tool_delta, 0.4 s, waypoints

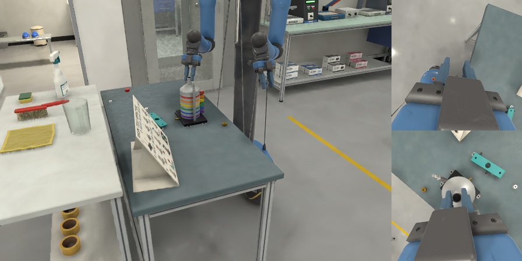R -50 583 1646, -14 90 -42, -95 0 32, 24. L 339 568 1472, 19 90 -39, -90 1 -43, 34. Base. Camera 822, -1 48 88, 100 2 0

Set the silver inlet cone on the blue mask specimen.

R501501501500500500516 L500500500 B500500500
